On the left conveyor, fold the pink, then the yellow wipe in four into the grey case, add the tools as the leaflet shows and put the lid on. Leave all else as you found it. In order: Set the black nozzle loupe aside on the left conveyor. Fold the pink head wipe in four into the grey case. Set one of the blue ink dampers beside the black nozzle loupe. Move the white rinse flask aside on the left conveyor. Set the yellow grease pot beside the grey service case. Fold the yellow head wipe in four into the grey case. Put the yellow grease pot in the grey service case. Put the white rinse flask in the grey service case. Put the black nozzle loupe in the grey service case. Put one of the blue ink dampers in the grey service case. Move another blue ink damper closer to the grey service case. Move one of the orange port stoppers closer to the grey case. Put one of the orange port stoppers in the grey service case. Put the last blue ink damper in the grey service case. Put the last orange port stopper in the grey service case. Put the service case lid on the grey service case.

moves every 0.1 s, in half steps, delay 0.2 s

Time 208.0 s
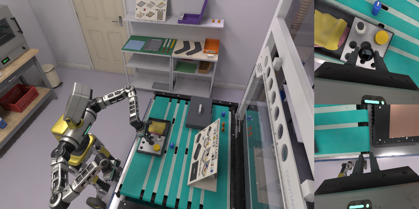C546 R431802377524597493490495401018e366773336 L475821467540591496491500400043e438765539

L504502500
L519512498
L532524497
L526530496
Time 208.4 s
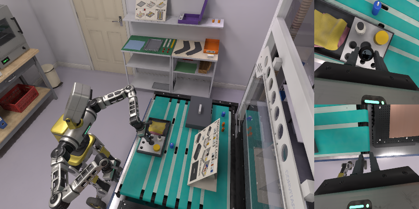C546 R431802377525597493490495401018e366773336 L475821467540592496491500400043e438765539

L510530498
L500524500
L500516500
L500518500
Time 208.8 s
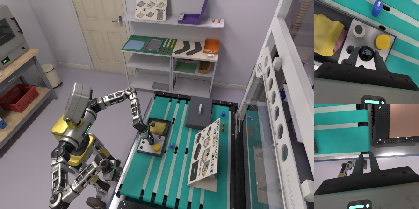C546 R431802377525597493490495401018e366773336 L480827466540592497491500400043e439768537

L498524499
L498526499
L500526500
L500520500
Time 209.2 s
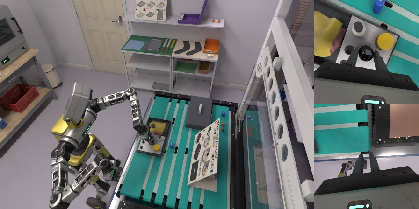C546 R431802377525597493490495401018e366773336 L480832466540592496491500400043e440771537

L500512500501500498514
L500506500501500498511
hold
hold
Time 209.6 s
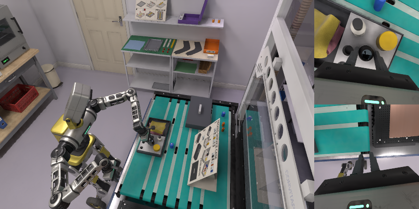C546 R431802377525597493490495401018e366773336 L480836466541591497491500400057e440773537

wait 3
L500456500499502502500
L507414499499506502500
L533410495500512500500e495456496
L561436491502518501500e500472485
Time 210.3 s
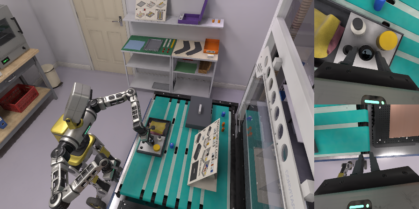C546 R431802377524597493490495401018e366773336 L480833466540591496491500400054e440772537

L586464484500522500500
L600488484500524500500
L604500484500524500500
L604504484500522500500
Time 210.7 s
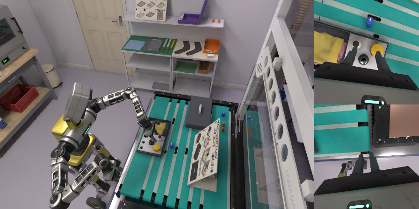C546 R431802377525597493490495401018e366773336 L491818464539592491479500402054e440766534

L595520484499522497500
L581534486499520497500
L547528493499512497500
hold
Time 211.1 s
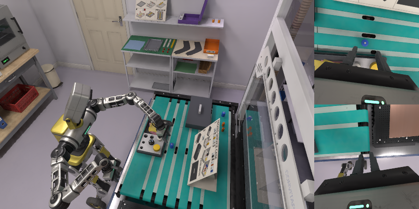C546 R431802377525597493490495401018e366773336 L513819461537592485462500407054e443770522

hold
L502500501
hold
hold
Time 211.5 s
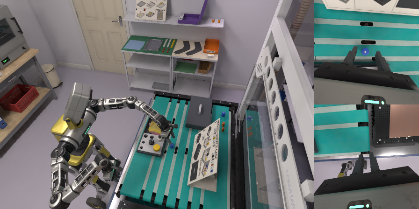C546 R431802377525597493490495401018e366773336 L519822460537591482457500410054e444773516

hold
hold
L498532499
L498562499
L499570502
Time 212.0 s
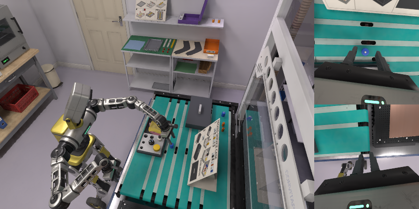C546 R431802377525597493490495401018e366773336 L519823460537591482457500409054e444773516

L500554500
L500534500
L500516500500500500471
L500506500
